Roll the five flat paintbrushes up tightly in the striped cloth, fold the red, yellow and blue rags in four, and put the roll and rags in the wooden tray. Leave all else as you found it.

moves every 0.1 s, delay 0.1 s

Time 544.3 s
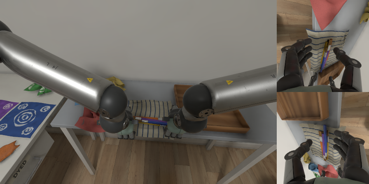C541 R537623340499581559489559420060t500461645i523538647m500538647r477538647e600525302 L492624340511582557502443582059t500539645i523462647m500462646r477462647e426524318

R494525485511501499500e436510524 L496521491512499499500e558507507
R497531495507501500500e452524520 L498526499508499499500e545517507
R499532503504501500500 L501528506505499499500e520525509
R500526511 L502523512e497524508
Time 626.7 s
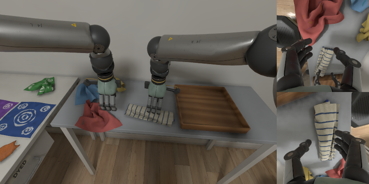C541 R521622367500600499474500404065t500458645i523540647m500541646r477541647e569527312 L471610362501599513509487599059t500539645i523463647m500463646r477462647e414518311

R494513500 L484495494503499500500
R496514499500500500500 L490496495502499500500
R498514499 L494498496501499500500
R500512500
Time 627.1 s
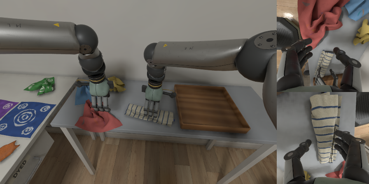C541 R519628367500600499473499404065t500458645i523540647m500541646r477541647e567531313 L465608360502599517507483598059t500539645i523463647m500463646r477462647e407518307

R501511499 L500499499
R501507498
R501504498 L501499499501500500500
hold
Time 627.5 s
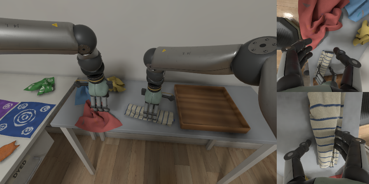C541 R519632367500600499473499404065t500458645i523541647m500541646r477541647e566534314 L464608360501599517507483598059t500539645i523463647m500463646r477462647e406518306

R501500499
hold
hold
hold
hold
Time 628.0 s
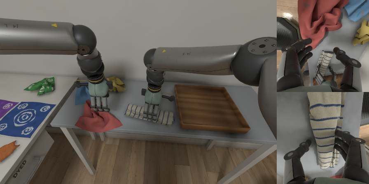C541 R519633367500600499473499404065t500458645i523541647m500541646r477541647e566534314 L464608360502598518507482598059t500539645i523463647m500463646r477462647e405518306

L501498498
hold
hold
hold
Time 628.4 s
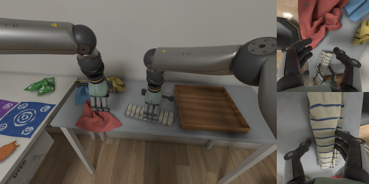C541 R519633367500600499473499404065t500458645i523541647m500541646r477541647e566534314 L465608360502598518507482598059t500539645i523463647m500463646r477462647e405518306

hold
hold
hold
R501500499
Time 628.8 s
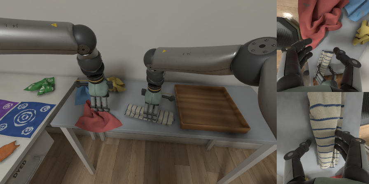C541 R519633367500600499473499404065t500458645i523541647m500541646r477541647e566534314 L465608360502598518507482598059t500539645i523463647m500463646r477462647e405518306

R501501499
hold
R501501499
R501501499
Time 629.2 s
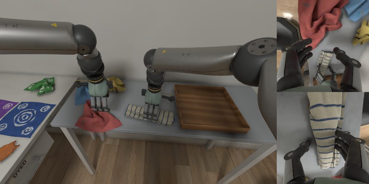C541 R519633367500600499473499404065t500458645i523541647m500541646r477541647e566535314 L465608360502598518507482598059t500539645i523463647m500463646r477462647e405518306

R501501498
R501501498
hold
Rr500501500
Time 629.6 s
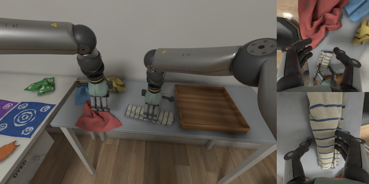C541 R519634367500600499473499404066t500458645i523541647m500541646r477540647e566535314 L465608360502598518507482598059t500539645i523463647m500463646r477462647e405518306

Ri500501500
hold
hold
Rr500501500
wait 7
Rm500500501
hold
hold
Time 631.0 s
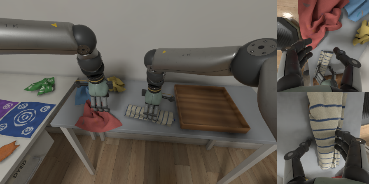C541 R519634367500600499473499404066t500458645i523541647m500541647r477541646e566535314 L465608360502598518507482598059t500539645i523463647m500463646r477462647e405518306

hold
hold
hold
hold
Rm500501500
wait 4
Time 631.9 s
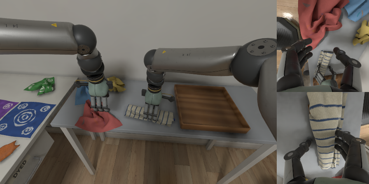C541 R519634367500600499473499404066t500458645i523541647m500541647r477541646e566535314 L465608360502598518507482598059t500539645i523463647m500463646r477462647e405518306

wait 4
Rm500501500
hold
hold
Rr500500501
Ri500499500
hold
Ri500500501
Ri500501500
Ri500501500
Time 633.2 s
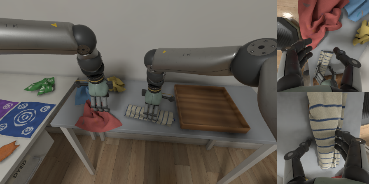C541 R519634367500600499473499404066t500458645i523541647m500541647r477541647e566535314 L465608360502598518507482598059t500539645i523463647m500463646r477462647e405518306

Ri500500499
Rr500500499
hold
hold
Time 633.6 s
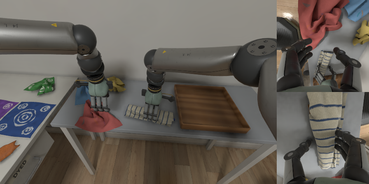C541 R519634367500600499473499404066t500458645i523541646m500541647r477541647e567535314 L465608360502598518507482598059t500539645i523463647m500463646r477462647e405518306

Ri500500501
hold
hold
Rm500499500
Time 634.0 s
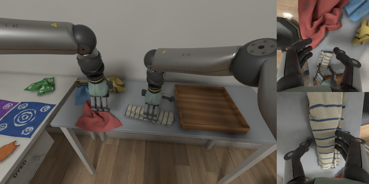C541 R519634367500600499473499404066t500458645i523541647m500541647r477541646e566535314 L465608360502598518507482598059t500539645i523463647m500463646r477462647e405518306

Rr500500501
hold
hold
hold
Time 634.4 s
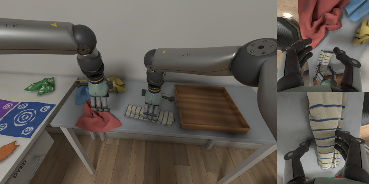C541 R519634367500600499473499404066t500458645i523541647m500541646r477541647e566535314 L465608360502598518507482598059t500539645i523463647m500463646r477462647e405518306

hold
hold
Ri500500499
hold
Rm500500501r500501500
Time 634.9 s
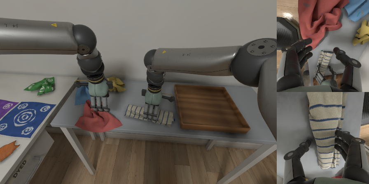C541 R519634367500600499473499404066t500458645i523541647m500541646r477541647e566535314 L465608360502598518507482598059t500539645i523463647m500463646r477462647e405518306

hold
Rt500502500i500498501m500498500r500498500
R501500499t500501500i500499501m500499500r500499500
R501498499t500505500i500497501m500498500r500497500
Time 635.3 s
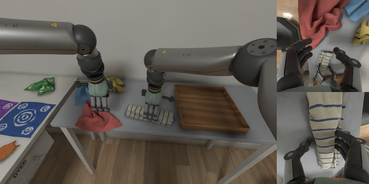C541 R519634367500600499473499404065t500458645i523540646m500541647r477541647e566535314 L465608360502598518507482598059t500539645i523463647m500463646r477462647e405518306

R501495499t500501500i500498500r500498500
R500493499t500502500i500499500r500499500 L501499499
R500491498t500506499i500497500m500496500r500497500
R501491498t500501500i500499500m500498500r500498500
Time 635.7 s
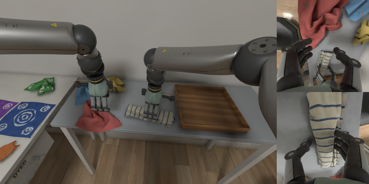C541 R519632367500600499473499404061t500460645i523538647m500539647r477539647e566534314 L465608360502598518507482598059t500539645i523463647m500463646r477462647e405518306

R502492501t500503500i500498500
Rt500498500i500500499
R501502501
R501507500
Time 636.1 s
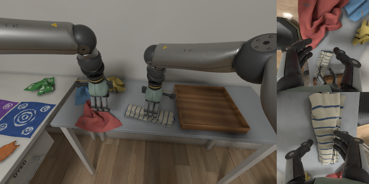C541 R519629367500600499473499404057t500463645i523537647m500537647r477537647e567532314 L465608360502598518507482598059t500539645i523463647m500463646r477462647e405518306

R500508499t500499500
R500507498i500500501
R501505498
hold
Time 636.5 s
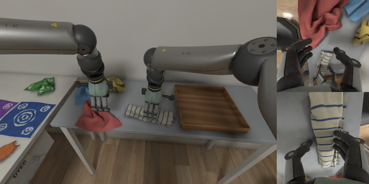C541 R519633367500600499473499404058t500462645i523537646m500537647r477537647e566534314 L465608360502598518507482598059t500539645i523463647m500463646r477462647e405518306

R501500499
hold
hold
hold
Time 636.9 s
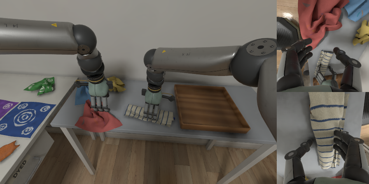C541 R519633367500600499473499404058t500462645i523537647m500537647r477537647e566535314 L465608360502598518507482598059t500539645i523463647m500463646r477462647e405518306

hold
Ri500499499
R501500499
R501501499
hold
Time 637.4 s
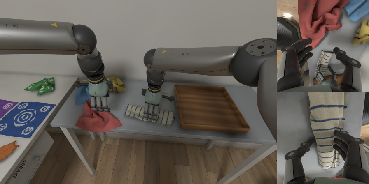C541 R519633367500600499473499404058t500462645i523537646m500537647r477537647e566535314 L465608360502598518507482598059t500539645i523463647m500463646r477462647e405518306

R501501499
hold
hold
Ri500500501
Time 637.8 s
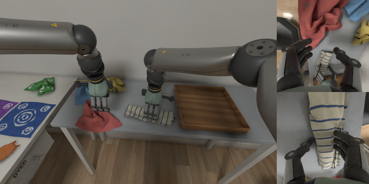C541 R519634368500600499473499404058t500462645i523537646m500537647r477537647e566535314 L465608360502598518507482598059t500539645i523463647m500463646r477462647e405518306

Rm500499500
hold
hold
R501501497t500502500i500498500m500498500r500498500
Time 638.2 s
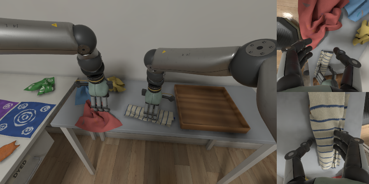C541 R519634368500600499473499404058t500462645i523537647m500537647r477537647e566535314 L465608360502598518507482598059t500539645i523463647m500463646r477462647e405518306

R500501496t500505500i500495500m500495500r500495500
R500501496i500495500m500495500r500495500
R500501496t500505500i500495500m500495500r500495500
Rt500505500i500495500m500495500r500495500
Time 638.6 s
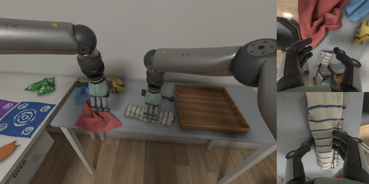C541 R519634367500600499473499404051t500465645i523533647m500533647r477533646e567535314 L465608360502598518507482598059t500539645i523463647m500463646r477462647e405518306

Rt500505500i500495500m500495500r500495500
Rt500505500i500495500m500495500r500495500
Rt500505500i500495500m500495500r500495500
Rt500502500i500495500m500495500r500495500
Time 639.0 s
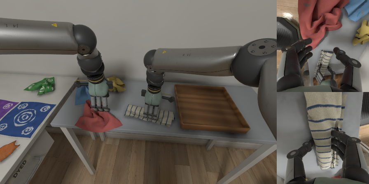C541 R519634366500600499473499404044t500467645i523529647m500529647r477529647e567535314 L465608360502598518507482598059t500539645i523463647m500463646r477462647e405518306

Rt500501500i500494500m500495500r500495500
Rm500494500r500495500
Ri500494500m500494500r500494500
R502499500t500502499i500494499m500494499
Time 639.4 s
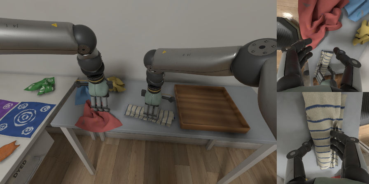C541 R519634366500600499473499404044t500465646i523526647m500527647r477527647e567535314 L465608360502598518507482598059t500539645i523463647m500463646r477462647e406518306

R502497500501500499500t500502499i500493499m500493499r500494499
R501493502501499499500t500502499i500493499r500494499
R499489504501498500500t500501499m500494499r500494499
R500486507500497500500t500501500i500494500m500494500r500494500
